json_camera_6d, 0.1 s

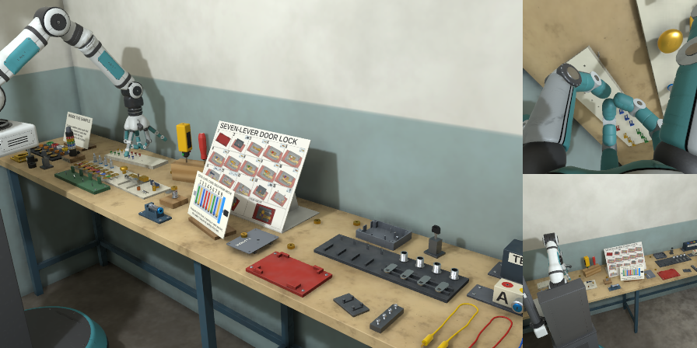R -510 -107 2247, 6 93 35, -84 -15 52, 8, tips 0 -12 133, 113 -37 129, 7 10 133, -8 9 133, -113 -37 129. Base. Camera 750, -5 -94 -35
{"arm": {"position": [-0.510, -0.107, 2.247], "rotation": [-0.541, 0.327, -0.775, -0.839, -0.147, 0.524], "gripper": 0.008, "thumb": [0.000, -0.012, 0.133], "index": [0.113, -0.037, 0.129], "middle": [0.007, 0.010, 0.133], "ring": [-0.008, 0.009, 0.133], "little": [-0.113, -0.037, 0.129]}, "base": [0.000, 0.000, 0.000]}

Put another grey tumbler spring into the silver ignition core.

{"arm": {"position": [-0.514, -0.108, 2.287], "rotation": [-0.476, 0.331, -0.815, -0.878, -0.128, 0.461], "gripper": 0.008, "thumb": [0.000, -0.012, 0.133], "index": [0.113, -0.037, 0.129], "middle": [0.007, 0.010, 0.133], "ring": [-0.008, 0.009, 0.133], "little": [-0.113, -0.037, 0.130]}, "base": [0.000, 0.000, 0.000]}
